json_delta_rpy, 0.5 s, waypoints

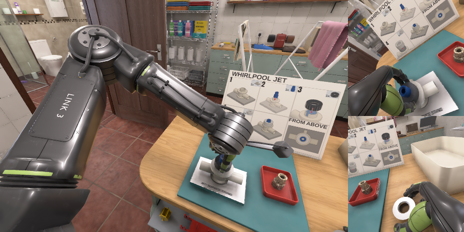R 421 -248 25, 25 70 -67, 94 -33 0, 66, tips 15 6 125, 24 87 126, 6 86 125, -10 40 66, -21 39 59. L 445 75 103, 0 0 -100, -98 -20 0, 42, tips 15 -18 124, 24 -75 125, 6 -75 125, -10 -41 58, -21 -40 53. Base. Camera 96 44 488, 71 43 -56, 52 -85 0

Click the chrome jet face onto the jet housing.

{"right": {"rotation": {"roll": 0.2, "pitch": -0.5, "yaw": -0.5}, "grip": 0.58, "thumb": {"thumb_x": 0.0, "thumb_y": 1.4, "thumb_z": 0.0}, "index": {"index_x": 0.0, "index_y": -8.9, "index_z": 0.0}, "middle": {"middle_x": 0.0, "middle_y": -4.1, "middle_z": -0.9}, "ring": {"ring_x": -0.1, "ring_y": 0.3, "ring_z": 0.5}, "little": {"little_x": 0.3, "little_y": 0.0, "little_z": 0.0}}, "left": {"position": {"x": 0.2, "y": 0.2, "z": 0.9}, "rotation": {"roll": 0.0, "pitch": 0.1, "yaw": -51.1}, "grip": 0.29, "thumb": {"thumb_x": 3.1, "thumb_y": -37.9, "thumb_z": -13.0}, "index": {"index_x": -2.4, "index_y": 20.7, "index_z": -5.0}, "middle": {"middle_x": 0.1, "middle_y": 18.5, "middle_z": -6.0}, "ring": {"ring_x": -0.9, "ring_y": -2.6, "ring_z": -2.3}, "little": {"little_x": 0.0, "little_y": -0.9, "little_z": -1.8}}, "base": {"forward": 0.0, "left": 0.1, "turn_left": 0.0}}
